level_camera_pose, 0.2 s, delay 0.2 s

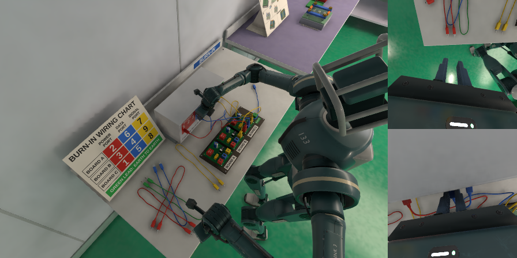R 46 952 735, -21 97 15, 60 0 80, 13. L 54 826 153, -6 100 6, 79 1 61, 22. Base. Camera 1055, 1 82 57, 100 -1 0
R511738434479597515560500580013 L513706288494600506579501561022 B500500500

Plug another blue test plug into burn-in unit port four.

R509738436478596516560501580000 L513707288494600506579501561022
